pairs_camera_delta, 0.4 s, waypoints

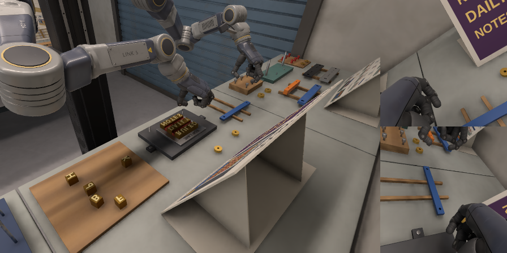R 15 -68 735, -7 71 70, 99 -4 14, 29, tips 16 17 108, 16 77 109, 6 43 74, -10 40 66, -21 39 59. L 205 -171 818, -14 85 51, -73 -43 52, 31, tips 16 -14 110, 16 -77 108, 6 -43 75, -10 -40 66, -21 -39 60. Base. Camera 1305, 5 -81 -59

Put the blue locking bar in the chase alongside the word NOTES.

R: position x=+77 y=-5 z=+26 rotation rx=+4.3 ry=+27.1 rz=+18.5 grip=-7 thumb thumb_x=+0 thumb_y=+6 thumb_z=-2 index index_x=+1 index_y=-4 index_z=-2 middle middle_x=+0 middle_y=+1 middle_z=+0 ring ring_x=+0 ring_y=+0 ring_z=+0 little little_x=+0 little_y=+0 little_z=+0 | L: position x=+18 y=+29 z=+32 rotation rx=-4.6 ry=-2.0 rz=+3.3 grip=-10 thumb thumb_x=+1 thumb_y=-7 thumb_z=-4 index index_x=+1 index_y=+7 index_z=-1 middle middle_x=+1 middle_y=+0 middle_z=+0 ring ring_x=+0 ring_y=+0 ring_z=-1 little little_x=+0 little_y=+0 little_z=+0 | base forward=+0 left=+0 turn_left=+0.0
